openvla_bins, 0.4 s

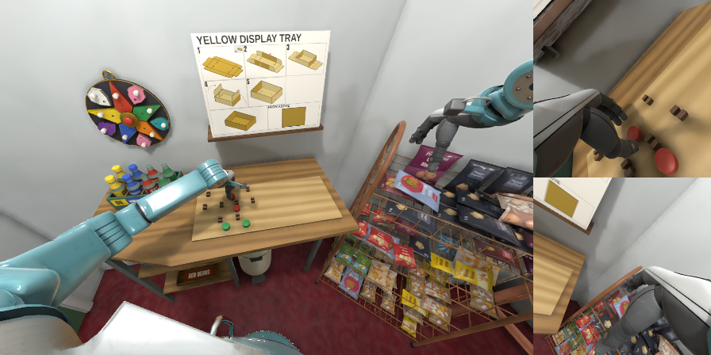R 382 -63 433, 0 72 70, 26 -67 69, 96, tips 15 -12 123, 21 106 124, 4 106 125. L -146 59 725, 0 72 69, 5 69 -72, 41, tips 15 -19 125, 21 -74 125, 4 -75 126. Base. Camera 595, 0 -72 -70

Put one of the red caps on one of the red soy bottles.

128 128 128 128 128 128 255 128 128 128 128 128 128 128 128 128 128 129 129 129 129 129 109 128 128 128 128 128 128 128 128 128 128 128 128
